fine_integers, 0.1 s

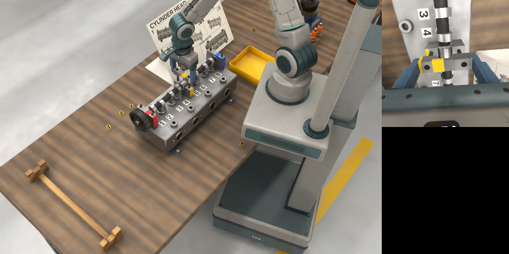R 442 102 220, 0 -1 -100, 94 -33 0, 83. Base. Camera 25 1101 1312, 22 -57 -80, -93 -36 0
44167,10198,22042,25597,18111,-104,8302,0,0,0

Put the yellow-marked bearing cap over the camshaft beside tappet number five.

44173,10201,21945,25602,18111,-101,7303,6,0,-1
